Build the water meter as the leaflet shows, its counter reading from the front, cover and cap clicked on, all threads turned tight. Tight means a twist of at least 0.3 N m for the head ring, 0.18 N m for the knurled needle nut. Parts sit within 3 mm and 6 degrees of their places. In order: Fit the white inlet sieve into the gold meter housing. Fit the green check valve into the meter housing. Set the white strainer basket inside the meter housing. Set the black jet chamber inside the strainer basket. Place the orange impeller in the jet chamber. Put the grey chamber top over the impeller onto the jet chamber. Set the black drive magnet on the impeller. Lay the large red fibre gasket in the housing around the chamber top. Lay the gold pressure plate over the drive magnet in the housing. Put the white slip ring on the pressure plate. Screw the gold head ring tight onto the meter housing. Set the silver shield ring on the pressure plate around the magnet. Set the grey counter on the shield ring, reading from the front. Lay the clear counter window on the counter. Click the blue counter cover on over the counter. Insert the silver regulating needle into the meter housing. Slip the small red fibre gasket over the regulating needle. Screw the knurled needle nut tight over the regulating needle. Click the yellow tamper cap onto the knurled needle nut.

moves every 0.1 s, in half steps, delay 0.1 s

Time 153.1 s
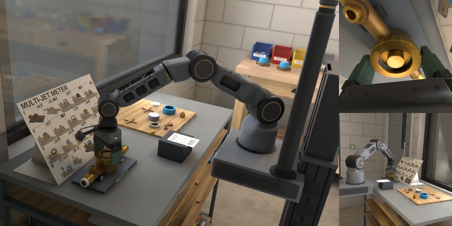C522 R462660509500600500445500583089e536571527

R500502500500610500500
R500502500500610500500
R500502500500610500500
R500502500500610500500
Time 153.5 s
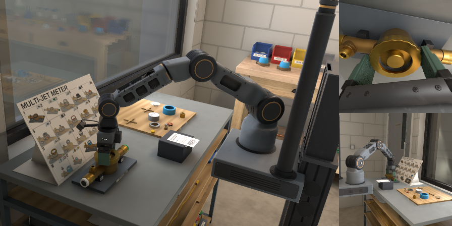C522 R462660509500600500523500597089e536571527

R500502500501610498500
R500502500501612498500
R500502500501612498500
R500502500501610498500
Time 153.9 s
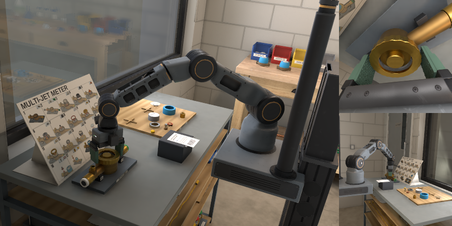C522 R462660509500600500591500541089e536571527

R500500500501610498500
R500500500501610498500
R500500500500610500500
R500500500500610500500
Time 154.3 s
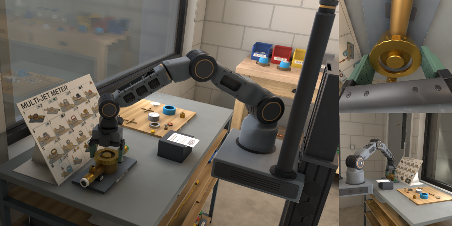C522 R462660509500600501593500463089e536571527

R500500500498610499500
R500500500498604499500
R500500500500566500500
R500500500500524500500
